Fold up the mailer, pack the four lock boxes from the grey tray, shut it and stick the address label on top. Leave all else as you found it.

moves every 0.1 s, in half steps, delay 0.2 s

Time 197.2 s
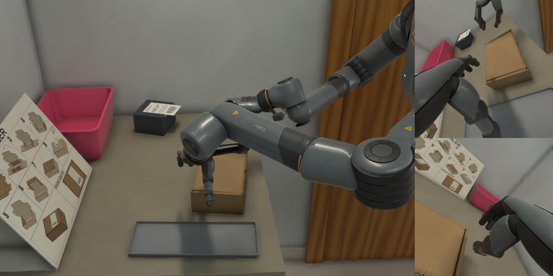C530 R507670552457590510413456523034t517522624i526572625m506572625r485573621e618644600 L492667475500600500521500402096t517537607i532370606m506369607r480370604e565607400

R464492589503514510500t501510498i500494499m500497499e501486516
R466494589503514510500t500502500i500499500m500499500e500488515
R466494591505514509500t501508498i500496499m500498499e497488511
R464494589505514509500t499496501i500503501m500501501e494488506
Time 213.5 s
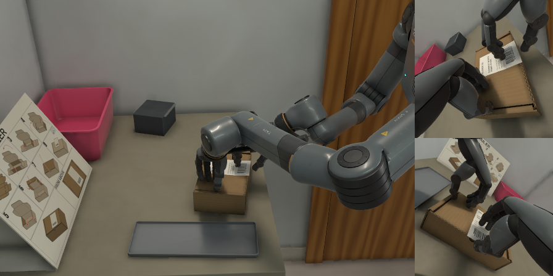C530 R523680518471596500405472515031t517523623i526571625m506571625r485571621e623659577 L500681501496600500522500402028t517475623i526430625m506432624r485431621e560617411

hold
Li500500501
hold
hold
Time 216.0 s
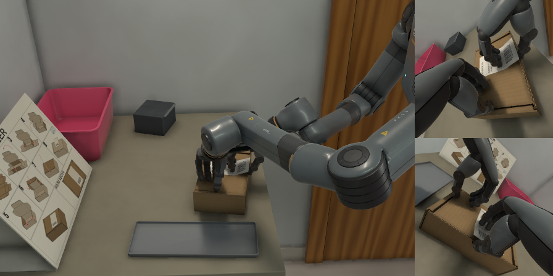C530 R519683517479598500403480514031t517523623i526571625m506571625r485571621e618658575 L500681501496600499522500402027t517475624i526431624m506431625r485431621e560617411

R501504497r500503500 Li500502500
R504504499500500494500t500494500i500505500m500506500r500505500
R504504499498500494500t500497500i500503500m500504500r500502500
R504506499498500494500t500493500i501508500m500508500r499506500e497498505
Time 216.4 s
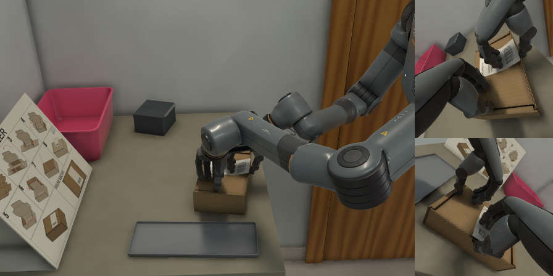C530 R520683517489599502401489512037t517520624i526574625m506574625r485574621e615657573 L500681501496600500522500402027t517476624i525431625m506432625r485431621e560617411

R504504499i501507500m500508500
R502504499501500496500i501506500 Lm500499500
Ri500504500 Lt500499500
Ri500501500
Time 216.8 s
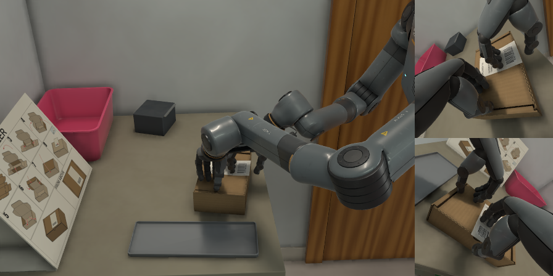C530 R522683517493600501401492512052t517514624i527582625m506583624r484580621e615657573 L500681501496600500522500402027t517476624i525431625m506432625r485431621e560617411

hold
Ri500499500m500500501
R496500501499500492500
R501494502497500484500i500498500m500499500
R511494503497500484500m500498500
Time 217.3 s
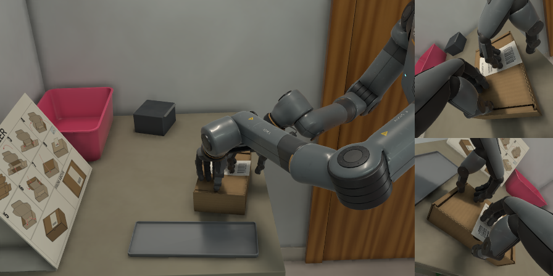C530 R522683517494600501401493512054t517513623i527583625m506584624r484581621e614657573 L500681501496600500522500402027t517475624i526431625m506431625r485431621e560617411

R522496503500500485500m500497500
R527498506500500485500i500499500m500498500 Lm500500499
R525498505498500486500
R513506502499500490500 Lt501500499
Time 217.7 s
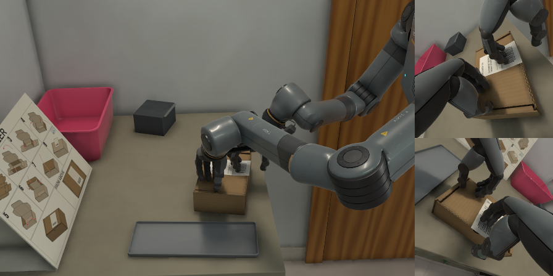C530 R527681518505600500401505512052t517513623i527581625m506582625r484581621e613657572 L500681501496600500522500402027t517475624i526431625m506431625r485431621e560617411

R498514501 Lm500500501
R476514504 Lm500500501
R456514506500500500500
R442512510 Lt499500501
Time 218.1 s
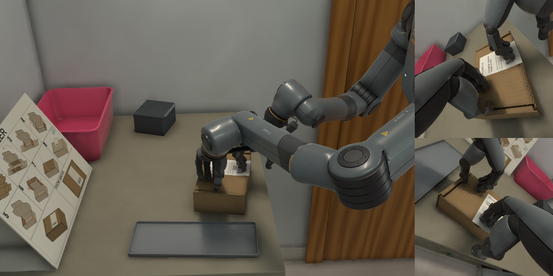C530 R529681518509600499401510512050t517513623i526579624m506580624r484581621e614657572 L500681501496600500522500402027t517475623i526431625m506431624r485431621e560617411

R440510511i500504501
R442510510i500505501m500502501
R442510510i501507501 Li500503500
R442510510502500499500m500503501
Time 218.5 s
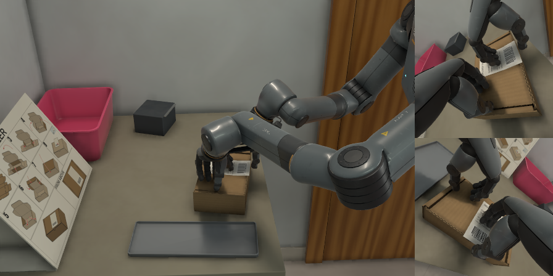C530 R518681520509600499401509512048t517513623i526576624m506579624r484581621e609655571 L500681501496600500522500402027t517475624i526431625m506431625r485431621e560617411

R444512510i501509500
R463512508i501509500
Ri501510500m500503501
hold
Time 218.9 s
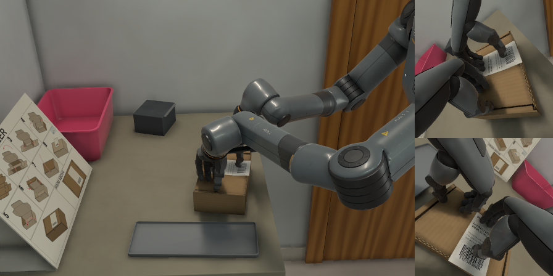C530 R507681522508600499401508512050t517513624i526579624m506580624r484581621e601651568 L500681501496600500522500402027t517475624i526431625m506431625r485431621e560617411

Rm500504500
R494510502i501507500 L501524489
R494488502500500500500e494494508 L505504490495504497500
R496464506501500502500t500497500i501509500m500505500r500503500 L510482484t500503500i500501500m500498500r500498500
R505446528501502510500t500491500i501506500m500507500r499509500 L505458471t500508500i501494500m500492500r499492500
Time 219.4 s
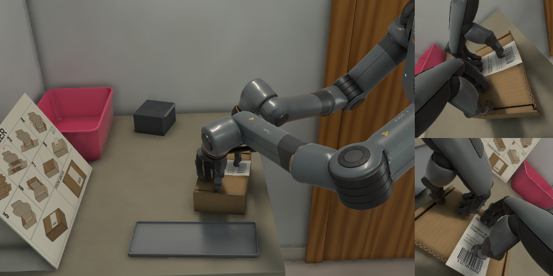C530 R507681522508600499401508512052t517513624i527582624m506582624r484581621e601651568 L500681501496600499522500402027t517475624i526431625m506431625r485431621e560617411

R516444556503504516500t500488500i501506500m500510500r499512500 L503442457499498498500t500513500i501486500m500487500r499487500
R523448577502504520500i500503500m500507500 L499440444501496497500t500517500i502481500m500483500r498483500
R521454586503504522500 L496444434503494497500t500514500i501485500m500486500r499486500
R520458588505504522500 L491446427503492497500
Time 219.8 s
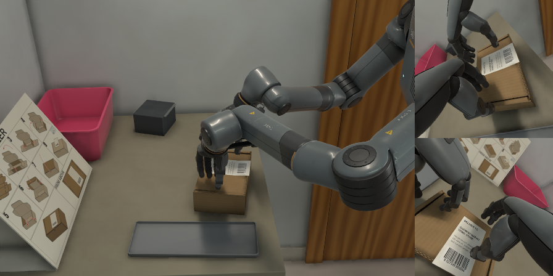C530 R508672528501600500401501513068t517506624i528592625m506589625r484588621e603651574 L501674495498600498521498402039t517481624i526426625m506424625r485424621e562613405

R519460580504504520500 L492452431501492496500
R513474548502502514500 L495468459501494497500
R506490517
R499500503 L499502498
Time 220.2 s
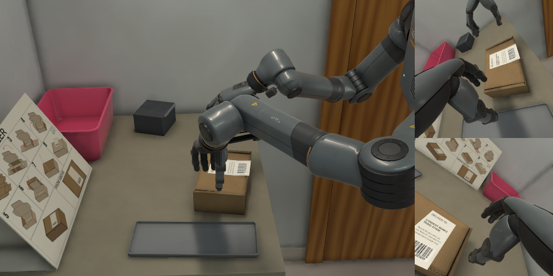C530 R512661548483599503403483516076t517501624i528593625m506593624r483593621e616652586 L499661479500600500527500404067t516495624i527412625m506411625r484411621e569604395

L497504499
hold
hold
R504500499
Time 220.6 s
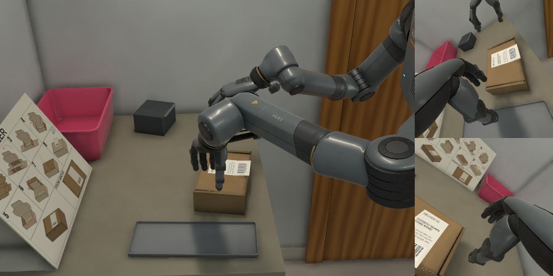C530 R512660549482598503403482516076t517501624i528593625m506593624r483593621e616652587 L499661479500600500527500404068t516496624i527412625m506411625r484411621e569604395

R504500499
R504500499
hold
hold
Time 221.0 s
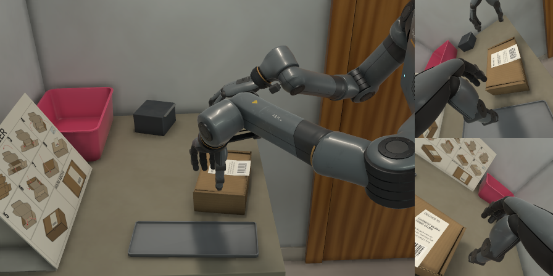C530 R513660549482598503403482516076t517501624i528593625m506593624r483593621e616652587 L499661479500600500527500404068t516496624i527412625m506411625r484411621e569604395

hold
hold
hold
hold
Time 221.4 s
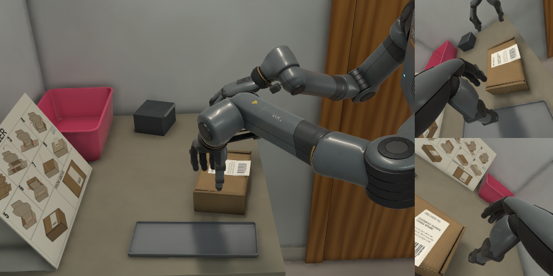C530 R513660549483598503403482516076t517501624i528593625m506593624r483593621e616653587 L499661479500600500527500404068t516496624i527412625m506411625r484411621e569604395

hold
hold
hold
hold
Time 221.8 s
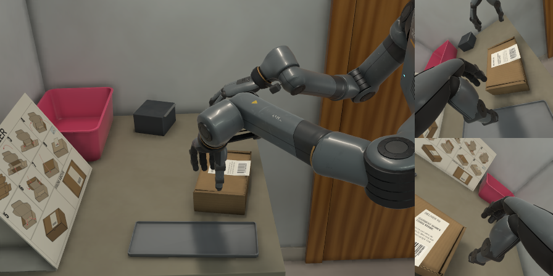C530 R513660549483598503403482516076t517501624i528593625m506593624r483593621e616653587 L499661479500600500527500404068t516496624i527412625m506411625r484411621e569604395

done
